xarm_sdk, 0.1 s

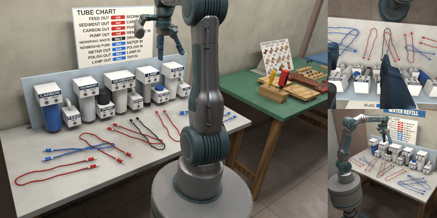R 530 -50 444, 0 0 -100, 0 100 0, 90. Base. Camera -497 381 796, 80 -35 -49, -38 -92 6
arm.set_servo_cartesian([530.4, -49.6, 444.3, 180.0, -0.2, -180.0])
arm.set_gripper_position(850)
base.move(0.0, 0.0, 0.0)

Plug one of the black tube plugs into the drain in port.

arm.set_servo_cartesian([529.3, -49.5, 444.9, 180.0, -0.1, -180.0])
base.move(51.2, -20.5, -0.1)
